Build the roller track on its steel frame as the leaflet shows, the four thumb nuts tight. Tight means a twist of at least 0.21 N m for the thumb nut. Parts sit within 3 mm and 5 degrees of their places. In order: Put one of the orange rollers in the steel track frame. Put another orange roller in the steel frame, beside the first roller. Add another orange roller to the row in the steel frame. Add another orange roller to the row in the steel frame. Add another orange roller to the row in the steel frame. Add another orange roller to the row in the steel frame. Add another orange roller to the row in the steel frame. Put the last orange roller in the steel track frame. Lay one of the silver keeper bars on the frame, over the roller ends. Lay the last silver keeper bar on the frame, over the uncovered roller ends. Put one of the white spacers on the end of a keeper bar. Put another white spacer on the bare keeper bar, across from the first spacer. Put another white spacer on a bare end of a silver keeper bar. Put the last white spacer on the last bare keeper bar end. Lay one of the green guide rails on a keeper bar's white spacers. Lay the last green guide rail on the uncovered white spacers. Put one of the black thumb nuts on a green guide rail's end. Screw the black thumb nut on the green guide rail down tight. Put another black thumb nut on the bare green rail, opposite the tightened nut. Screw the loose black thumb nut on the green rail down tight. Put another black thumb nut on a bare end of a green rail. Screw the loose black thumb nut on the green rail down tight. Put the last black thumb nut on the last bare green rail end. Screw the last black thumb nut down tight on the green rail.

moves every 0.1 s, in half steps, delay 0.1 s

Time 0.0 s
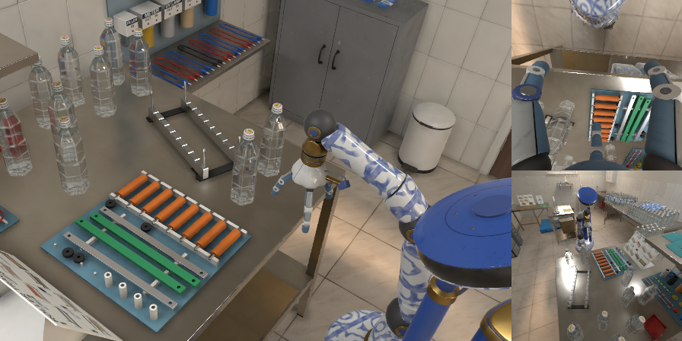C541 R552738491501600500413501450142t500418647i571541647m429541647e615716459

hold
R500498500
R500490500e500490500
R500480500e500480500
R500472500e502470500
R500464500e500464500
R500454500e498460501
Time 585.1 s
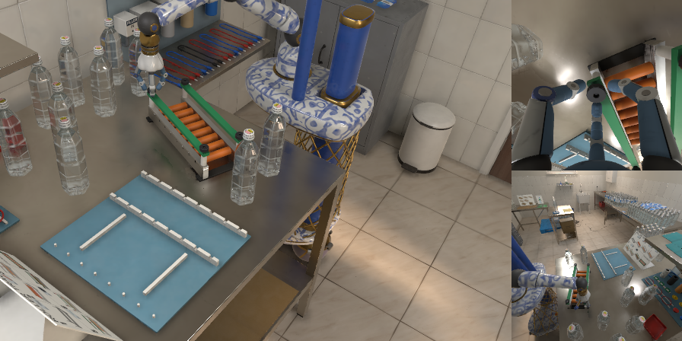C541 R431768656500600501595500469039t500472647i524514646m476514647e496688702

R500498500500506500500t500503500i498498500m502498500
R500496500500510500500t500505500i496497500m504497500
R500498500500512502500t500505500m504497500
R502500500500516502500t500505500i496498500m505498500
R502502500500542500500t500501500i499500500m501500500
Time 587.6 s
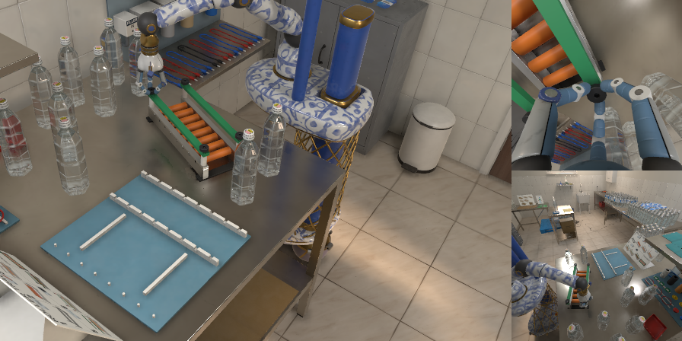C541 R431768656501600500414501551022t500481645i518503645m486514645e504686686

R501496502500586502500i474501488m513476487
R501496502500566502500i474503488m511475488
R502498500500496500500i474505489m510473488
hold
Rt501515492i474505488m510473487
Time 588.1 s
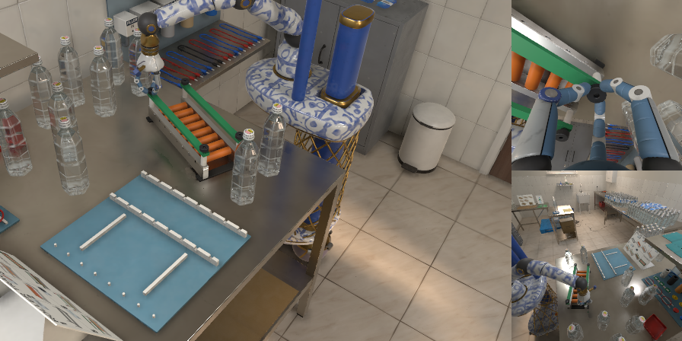C541 R431768655500600500434500575021t500481645i517504645m485514646e505686685

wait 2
R503500503t501513493i477501489m514477487
Rt500506498i491499497m507491496
Rt500499500i500501500m500500501
Ri501501500m499500500
Rt500499500i500502500m497500500
R501496502t500498500i500502500m497500500
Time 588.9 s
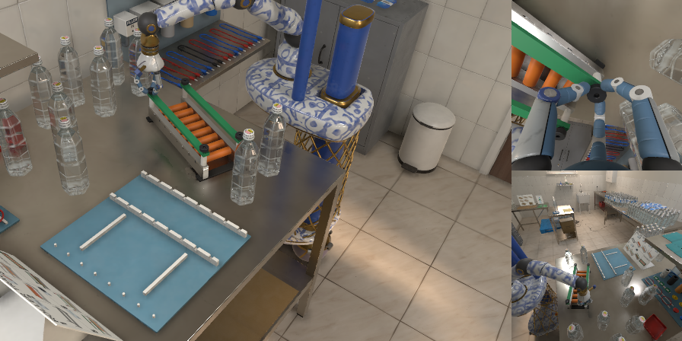C541 R431768655500600500433500574025t500480645i520504645m485515646e505686685

R501478502t500496500i502503500m496501500
R501456502t500489500i508509500m490503500
R511426507t500485501i514514500m486504500
R522404512i511511501
R540390521i506506501
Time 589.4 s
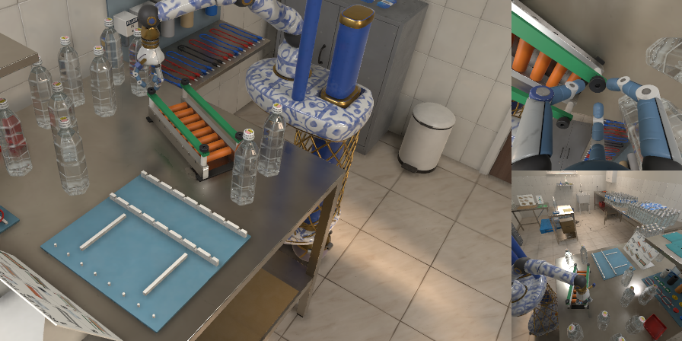C541 R432759656500600500433500574045t500469646i527513645m475517646e507683687

R555394528
R564404533t500499500m498500500
R567416536t500499500
R557450529
R540482521
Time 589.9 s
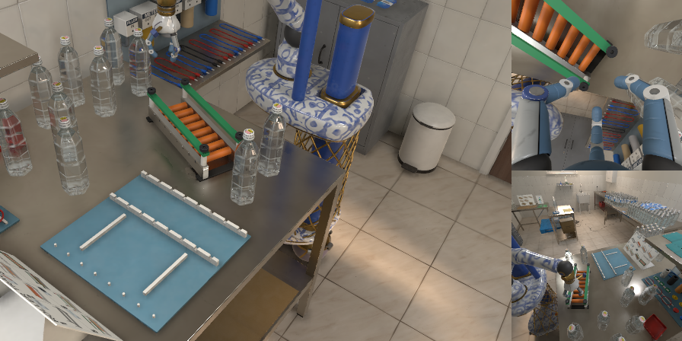C541 R447731664499600499433500574060t500462646i533519646m467519646e525664696

R520498509
hold
hold
hold
hold
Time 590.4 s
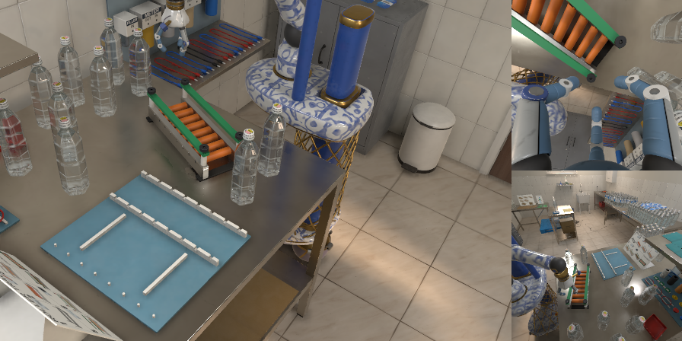C541 R451731666500600500433500574060t500462646i533519646m467519646e527663697

hold
hold
hold
hold
hold
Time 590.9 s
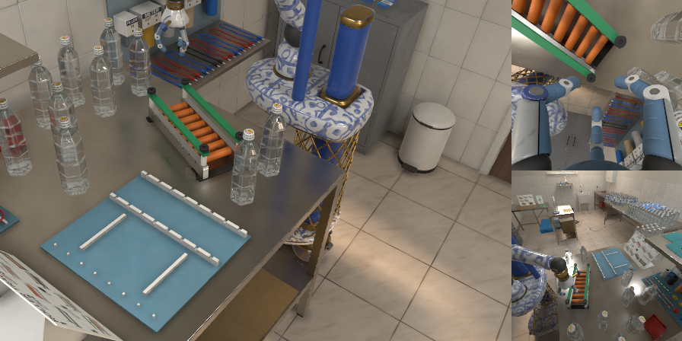C541 R451731666500600500433500574060t500462646i533519646m467519646e527663697

hold
hold
hold
hold
hold
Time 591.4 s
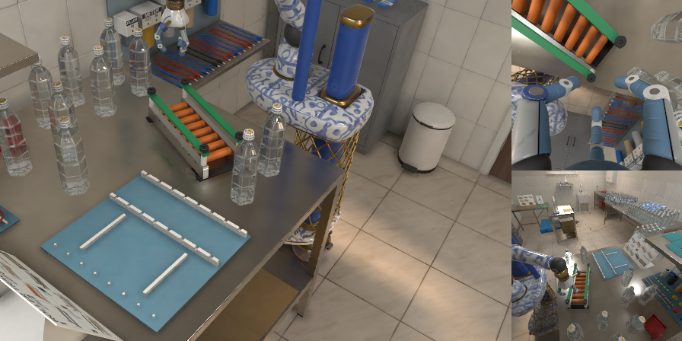C541 R451731666500600500433500574060t500462646i533519646m467519646e527663697

done
